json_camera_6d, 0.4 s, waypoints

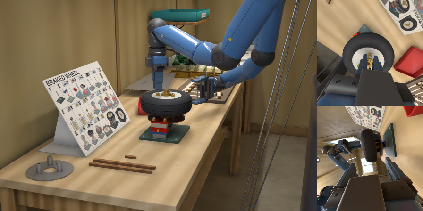R 164 -60 1759, -61 22 -76, 1 96 28, 88. L -4 -77 1566, 0 96 27, -27 -26 93, 19. Camera 556, -1 -96 -28
{"right": {"position": [0.164, -0.060, 1.759], "rotation": [-0.789, -0.165, 0.592, 0.008, 0.961, 0.278], "gripper": 0.088}, "left": {"position": [-0.004, -0.077, 1.566], "rotation": [-0.963, 0.079, -0.259, -0.270, -0.263, 0.926], "gripper": 0.019}}

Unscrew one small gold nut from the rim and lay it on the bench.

{"right": {"position": [0.164, -0.060, 1.760], "rotation": [-0.789, -0.165, 0.592, 0.008, 0.961, 0.278], "gripper": 0.088}, "left": {"position": [-0.004, -0.077, 1.566], "rotation": [-0.827, -0.151, 0.542, 0.562, -0.230, 0.794], "gripper": 0.019}}
